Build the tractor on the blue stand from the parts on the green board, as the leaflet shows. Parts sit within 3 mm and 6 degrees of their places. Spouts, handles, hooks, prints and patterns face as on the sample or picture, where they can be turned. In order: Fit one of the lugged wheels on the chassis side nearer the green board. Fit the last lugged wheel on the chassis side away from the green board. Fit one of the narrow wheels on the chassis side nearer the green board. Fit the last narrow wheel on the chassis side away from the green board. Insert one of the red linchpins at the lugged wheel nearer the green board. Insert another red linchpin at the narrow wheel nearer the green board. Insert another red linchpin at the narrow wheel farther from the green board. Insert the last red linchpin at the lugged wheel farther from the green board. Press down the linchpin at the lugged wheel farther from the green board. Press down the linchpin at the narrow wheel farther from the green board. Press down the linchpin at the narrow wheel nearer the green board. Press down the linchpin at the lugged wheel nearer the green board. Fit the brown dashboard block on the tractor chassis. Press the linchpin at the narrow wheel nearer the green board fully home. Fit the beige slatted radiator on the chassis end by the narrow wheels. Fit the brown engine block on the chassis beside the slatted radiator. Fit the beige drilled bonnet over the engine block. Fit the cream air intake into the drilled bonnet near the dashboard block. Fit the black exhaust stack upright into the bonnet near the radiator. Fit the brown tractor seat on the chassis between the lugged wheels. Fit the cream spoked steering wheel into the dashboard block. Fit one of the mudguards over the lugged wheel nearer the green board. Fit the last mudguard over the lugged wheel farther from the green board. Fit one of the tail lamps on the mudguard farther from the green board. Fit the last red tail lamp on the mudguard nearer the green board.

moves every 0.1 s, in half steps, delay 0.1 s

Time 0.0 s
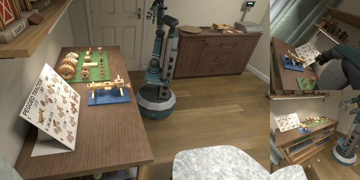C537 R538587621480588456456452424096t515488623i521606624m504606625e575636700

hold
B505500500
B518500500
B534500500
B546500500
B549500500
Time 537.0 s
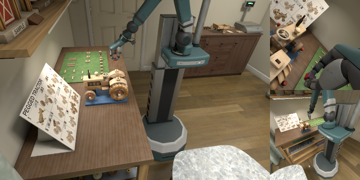C537 R472625506498600507402500479002t516534624i517557625m506545563e561508520

B565500500
B562500500
B557500499
B553500499
B547500500
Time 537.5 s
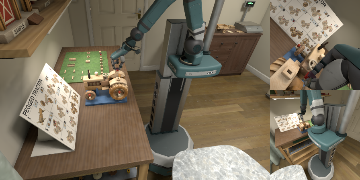C537 R478625473498600507402500479001t517535624i516558626m506545563e567508487

B542500500
B536500500
B531500500
B525500500
B518500500
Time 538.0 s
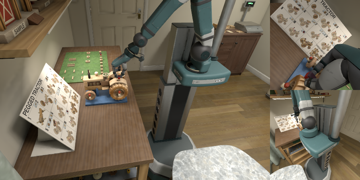C537 R482625453498600507402500479001t517535624i516558626m506545563e571508466

Rt501514495i503484494 B511500500
B505500500
hold
hold
hold
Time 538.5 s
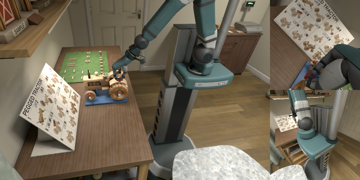C537 R483625447498600507402500479001t517535624i516558626m506545563e572508460

hold
R498500521504500502500
R494500546506500505500
R489500569511502508500
R486502578513502509500t500514495
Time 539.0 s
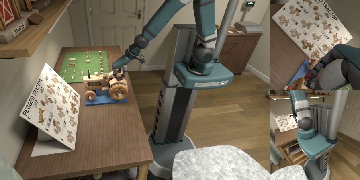C537 R483625452496600509402498480001t517535624i516558626m506545563e572508461

R489508569512502507500
R492514550509502505500
R496518529
R500520513
hold
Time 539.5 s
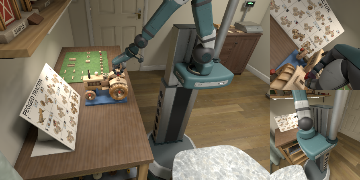C537 R480627466491598517402495481001t516535624i516558626m506545563e569509464

R500504500
hold
hold
R500480500
R500464496
R504466475497498501500
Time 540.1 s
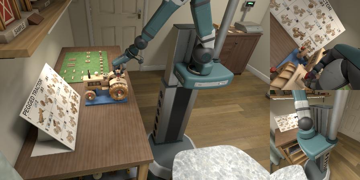C537 R480628467491598518402495481001t516535624i516558626m506545563e569510464

R509480453493496501500
R510492447493496501500
R509498453493498501500
R506500471
hold
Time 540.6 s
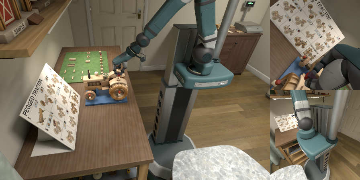C537 R482623457490599513403493479001t516535624i516558626m506545563e574508462

hold
R499500497500500500500
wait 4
R501500498
hold
hold
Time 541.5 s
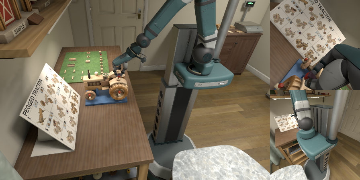C537 R482623455490599512403493479001t516535624i516558626m506545563e574508462

hold
B496500500
B484500500
B472500500
B468500501
B477500501
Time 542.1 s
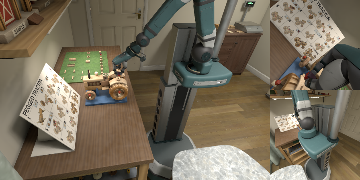C537 R481623460490599512403493479001t516535624i516558626m506545563e573508468

hold
hold
hold
hold
hold
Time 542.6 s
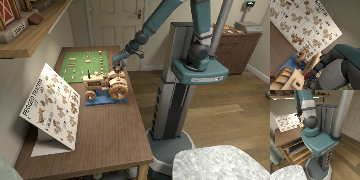C537 R480623466490599512403493478001t516535624i516558626m506545563e572508473

hold
hold
hold
R501516503
R503530504502500501500
